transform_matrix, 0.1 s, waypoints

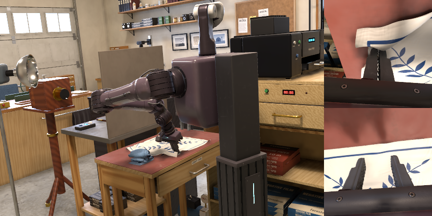R 565 -230 862, -2 8 -100, -96 -27 0, 40. L 368 -22 816, 10 -36 -93, 96 27 0, 1. Base. Camera -1012 896 1372, 83 -52 -19, -54 -84 -8
right matrix: 0.271 -0.962 -0.025 0.565 -0.959 -0.272 0.084 -0.230 -0.088 0.001 -0.996 0.862; gripper: 0.040
left matrix: -0.248 0.964 0.101 0.368 0.894 0.268 -0.359 -0.022 -0.373 0.002 -0.928 0.816; gripper: 0.001
base: 0.000 0.000 0.000

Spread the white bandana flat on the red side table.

right matrix: 0.284 -0.958 -0.026 0.565 -0.955 -0.285 0.085 -0.230 -0.089 0.001 -0.996 0.862
left matrix: -0.259 0.964 0.061 0.371 0.941 0.266 -0.209 -0.023 -0.218 0.003 -0.976 0.829; gripper: 0.000
base: 0.000 0.000 0.001
